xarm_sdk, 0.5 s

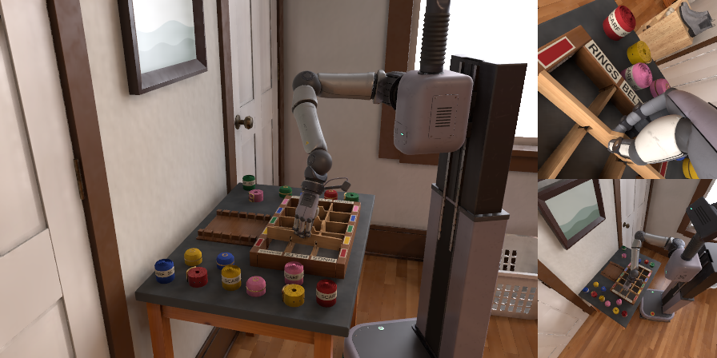R 405 76 74, 3 -18 -98, 52 84 -14, 1, tips 12 31 105, 17 42 102, 4 47 106, -11 47 102. Base. Camera 659 1192 679, -12 -92 -36, -99 14 -2
arm.set_servo_cartesian([405.2, 76.3, 74.2, -171.9, 6.9, 149.2])
arm.set_gripper_position(8)
arm.move_thumb(11.5, 31.1, 104.8)
arm.move_index(17.4, 42.5, 102.3)
arm.move_middle(3.6, 46.5, 105.9)
arm.move_ring(-11.0, 47.2, 102.4)
base.move(0.0, 0.0, 0.0)

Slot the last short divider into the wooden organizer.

arm.set_servo_cartesian([405.4, 75.7, 67.8, -171.7, 3.4, 149.2])
arm.set_gripper_position(0)
arm.move_thumb(15.0, 46.0, 99.7)
arm.move_index(16.7, 30.6, 96.0)
arm.move_middle(3.6, 46.1, 105.8)
arm.move_ring(-11.0, 46.5, 102.2)
base.move(-0.1, 0.1, 0.0)
